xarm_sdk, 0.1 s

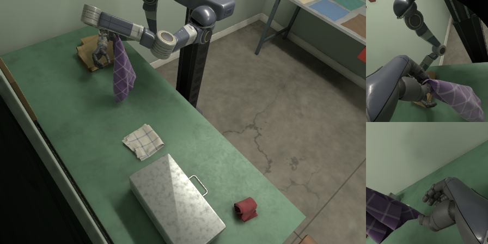R 449 -163 950, 1 99 -14, 100 -1 -1, 27, tips 15 26 125, 21 68 125, 4 68 126, -13 69 122, -28 70 109. L 451 10 1239, -11 -8 -99, 82 56 -14, 0, tips 12 -48 121, 20 -55 125, 4 -56 125, -13 -50 122, -27 -53 109. Base. Camera 946 981 2041, -44 -40 -80, -76 64 10
right.set_servo_cartesian([448.6, -162.6, 949.7, -176.8, -81.7, 86.4])
right.set_gripper_position(240)
right.move_thumb(14.6, 25.8, 124.5)
right.move_index(21.3, 67.9, 125.4)
right.move_middle(4.1, 67.9, 125.6)
right.move_ring(-12.8, 68.8, 121.9)
right.move_little(-27.5, 70.3, 109.3)
left.set_servo_cartesian([450.7, 10.3, 1238.6, -172.2, -0.1, 124.3])
left.set_gripper_position(0)
left.move_thumb(12.2, -47.8, 121.4)
left.move_index(19.6, -54.7, 125.2)
left.move_middle(3.9, -56.5, 125.1)
left.move_ring(-12.6, -50.0, 121.8)
left.move_little(-27.1, -52.8, 109.2)
base.move(0.0, 0.0, 0.0)

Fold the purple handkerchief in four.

right.set_servo_cartesian([448.5, -162.7, 949.7, -176.8, -81.7, 86.5])
right.set_gripper_position(241)
right.move_thumb(14.9, 26.4, 124.6)
right.move_index(21.2, 68.0, 125.4)
right.move_middle(4.1, 67.0, 125.6)
right.move_ring(-12.8, 68.4, 121.9)
right.move_little(-27.5, 69.7, 109.3)
left.set_servo_cartesian([450.5, 10.2, 1238.6, -172.2, -0.1, 124.4])
left.move_thumb(18.0, -67.8, 111.3)
left.move_index(19.5, -38.9, 118.2)
left.move_middle(4.2, -49.5, 121.8)
left.move_little(-27.0, -52.7, 109.3)
base.move(0.0, -0.1, 0.0)
